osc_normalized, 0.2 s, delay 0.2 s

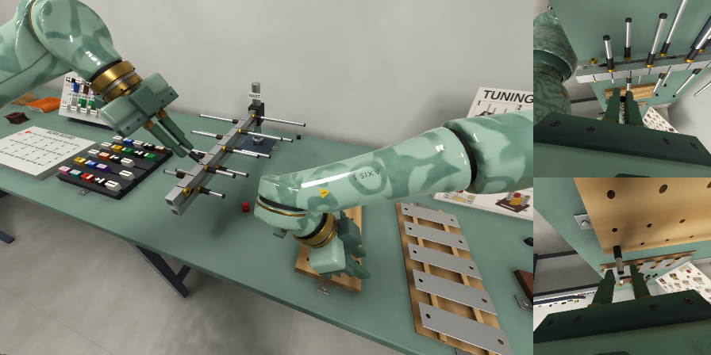R 411 -93 72, 8 -71 -70, 99 12 0, 28. L 467 274 214, 10 -49 -86, 93 -26 26, 9. Base. Head 17 43. Camera 213 25 432, 70 22 -68, 29 -96 0

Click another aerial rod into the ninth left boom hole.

[0.001, 0.001, -0.004, 0.000, 0.000, 0.000, 0.49, -0.088, 0.167, -0.141, -0.219, 0.023, 0.048, 1.00, 0.000, 0.000, 0.000, 0.000, 0.000]
